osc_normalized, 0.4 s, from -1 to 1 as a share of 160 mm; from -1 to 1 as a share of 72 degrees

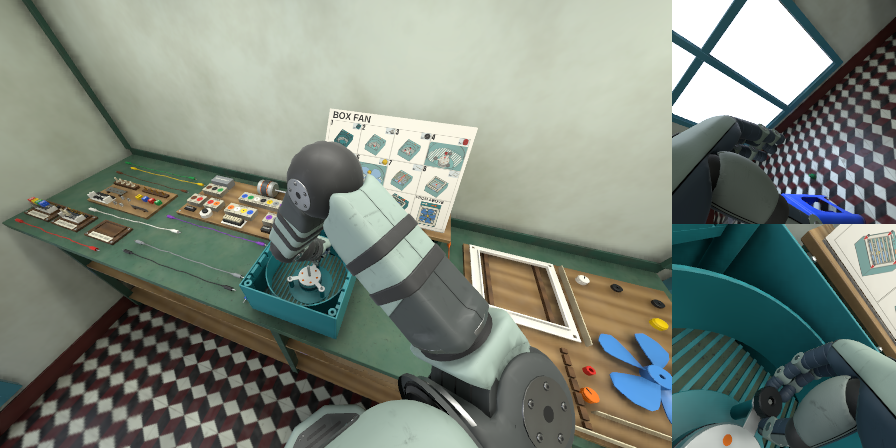R 516 -214 61, 0 0 -100, 57 -82 0, 19, tips 7 22 104, 20 54 105, 5 55 104, -8 35 51. L 140 589 169, 0 0 -100, -63 -78 0, 81, tips 13 10 103, 18 -89 104, 3 -89 105, -11 -90 102. Base. Head -31 46. Camera 121 -39 654, 60 -36 -72, -52 -86 0

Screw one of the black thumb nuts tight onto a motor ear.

[-0.004, -0.001, -0.002, 0.002, 0.003, -0.557, 0.89, 0.007, 0.000, 0.000, -0.002, -0.006, -0.002, 0.000, 0.000, 0.000, 0.000, 0.000, 0.000, 0.000, 0.000, 0.000, 0.000, 0.000, 0.000, -1.00, 0.000, 0.000, 0.000, 0.000, 0.000, 0.000, 0.000, 0.000, 0.000, 0.000, 0.000, 0.000, 0.000, 0.000, 0.000, 0.000, 0.000]
